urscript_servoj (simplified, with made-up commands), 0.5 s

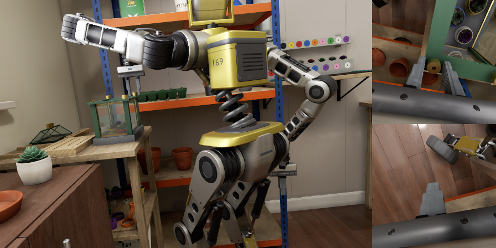R joints -58 11 4 100 -158 48 -150, -24 -270 528, -9 11 -99, 64 77 3, 0. L joints 117 36 -109 102 -70 84 26, 432 140 1007, 0 0 -100, 58 82 0, 31. Torso joints 379. Base. Camera -625 618 1033, 81 -57 -17, -59 -80 -10
right: servoj([-1.0058, 0.1834, 0.0739, 1.7386, -2.7586, 0.8423, -2.6159])
right: rq_move(255)
left: servoj([2.0352, 0.6338, -1.8950, 1.7837, -1.2144, 1.4608, 0.4528])
left: rq_move(184)
set_torso([0.379])
set_base([0.000, 0.000, 0.0000])

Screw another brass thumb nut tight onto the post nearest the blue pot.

right: servoj([-1.0053, 0.1835, 0.0737, 1.7374, -2.7581, 0.8417, -2.6162])
right: rq_move(254)
left: servoj([2.1403, 0.5993, -2.0319, 1.7846, -1.1357, 1.3736, 1.4891])
set_base([0.000, 0.000, -0.0001])
